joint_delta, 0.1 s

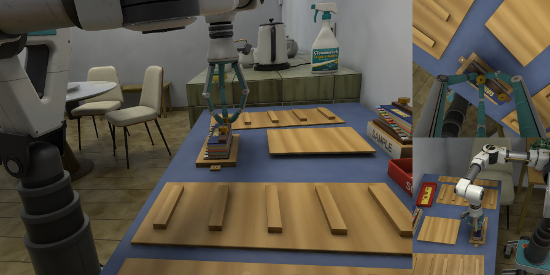R joints 99 -1 -87 83 -89 93 -25, 446 196 878, 0 0 -100, 32 -95 0, 18, tips 0 -15 198, 13 7 199, -14 9 199. Torso joints 253. Camera 606 -539 1084, -27 91 -32, 96 26 -8

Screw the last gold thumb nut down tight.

R496499505500495503870485t500509497i488493495m510491496
